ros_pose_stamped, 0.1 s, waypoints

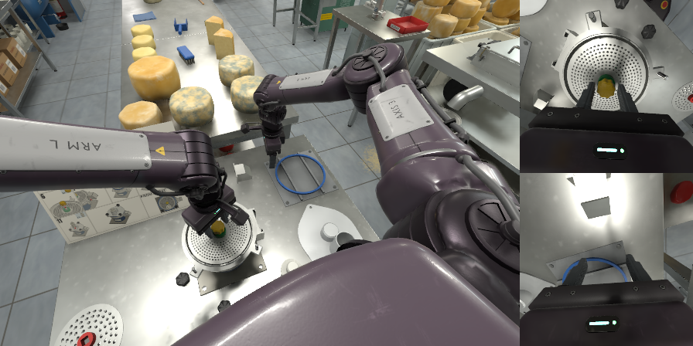R 567 -385 82, 0 0 -100, 91 -42 0, 72. L 378 -86 183, 0 0 -100, -29 96 0, 42. Base. Camera 119 -45 709, 51 -34 -79, -55 -84 0
right_pose: {position: {x: 0.5667, y: -0.3850, z: 0.0816}, orientation: {x: -0.843, y: -0.537, z: 0.000, w: 0.001}}
right_gripper: {position: 0.0720}
left_pose: {position: {x: 0.3779, y: -0.0865, z: 0.1827}, orientation: {x: 0.148, y: -0.989, z: 0.000, w: 0.002}}
left_gripper: {position: 0.0416}
base: {forward: 0.0000, left: 0.0000, turn_left: 0.000}

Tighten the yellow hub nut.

right_pose: {position: {x: 0.5669, y: -0.3853, z: 0.0816}, orientation: {x: -0.846, y: -0.533, z: 0.001, w: 0.001}}
left_pose: {position: {x: 0.3779, y: -0.0857, z: 0.1820}, orientation: {x: 0.379, y: -0.925, z: 0.000, w: 0.002}}
base: {forward: -0.0004, left: 0.0005, turn_left: 0.000}
